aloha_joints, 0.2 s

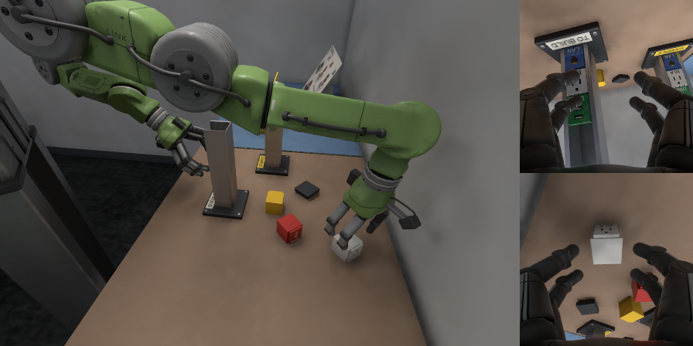R joints 36 11 45 24 154 102 -68, 478 -452 76, 0 12 -99, -100 1 0, 63, tips 18 -40 147, 18 40 147, -18 40 146, -18 -40 146. L joints -63 -27 0 117 143 56 93, 301 -86 115, 55 -47 -69, 76 63 17, 64, tips 18 40 147, 18 -40 147, -18 -40 147, -18 40 147. Torso joints 834. Base. Camera 127 -647 492, 42 68 -60, 85 -52 -1
[-1.107, -0.478, 0.003, 2.045, 2.495, 0.974, 1.620, 0.51, 0.018, 0.040, 0.147, 0.018, -0.040, 0.147, -0.018, -0.040, 0.147, -0.018, 0.040, 0.147, 0.621, 0.195, 0.791, 0.420, 2.687, 1.781, -1.181, 0.50, 0.018, -0.040, 0.147, 0.018, 0.040, 0.147, -0.018, 0.040, 0.146, -0.018, -0.040, 0.146, 0.834, 0.000, 0.000, 0.000]

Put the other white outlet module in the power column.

[-1.107, -0.477, 0.003, 2.044, 2.494, 0.975, 1.620, 0.51, 0.018, 0.041, 0.147, 0.018, -0.040, 0.147, -0.018, -0.040, 0.147, -0.018, 0.040, 0.147, 0.622, 0.224, 0.734, 0.409, 2.708, 1.735, -1.173, 0.41, 0.018, -0.036, 0.146, 0.018, 0.034, 0.146, -0.018, 0.034, 0.146, -0.018, -0.034, 0.146, 0.834, 0.000, 0.000, 0.001]
